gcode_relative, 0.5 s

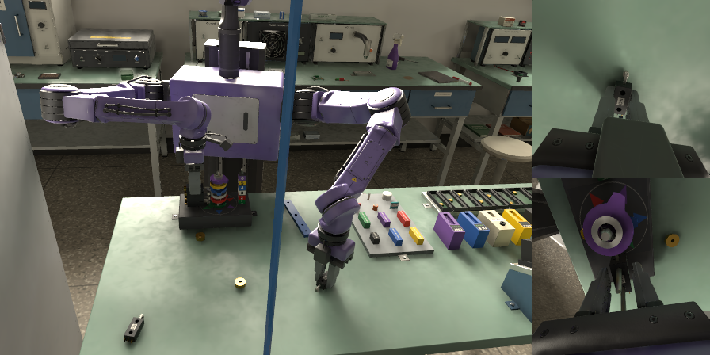R 328 -55 105, 0 0 -100, 98 21 0, 33. L 551 299 15, 0 1 -100, -58 -81 -1, 21. Base. Camera 1267 162 698, -86 -2 -51, -6 100 5

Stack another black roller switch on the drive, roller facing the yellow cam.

T1 G91 G1 X0.3 Y0.2 Z29.2
T2 G91 G1 X-8.5 Y-13.8 Z35.7 A-0.2 B0.2 C-3.3 S0.2
